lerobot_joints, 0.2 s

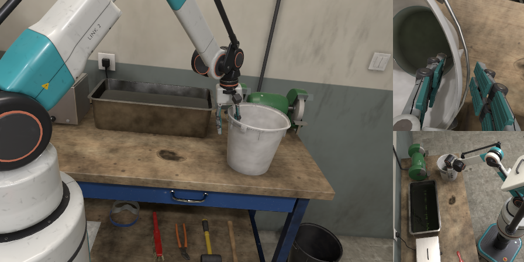R joints -5 47 134 -6 85 -39, 735 32 154, 9 -10 -99, -69 71 -13, 48. Torso joints 280. Camera -55 -505 632, 66 58 -48, 69 -71 11
{"j1.pos": -4.7, "j2.pos": 46.7, "j3.pos": 134.0, "j4.pos": -6.0, "j5.pos": 84.9, "j6.pos": -39.4, "grip.pos": 40, "t1.pos": 280.2}

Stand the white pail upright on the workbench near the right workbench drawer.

{"j1.pos": -5.2, "j2.pos": 42.2, "j3.pos": 129.8, "j4.pos": -6.0, "j5.pos": 85.0, "j6.pos": -39.0, "grip.pos": 40, "t1.pos": 280.2}
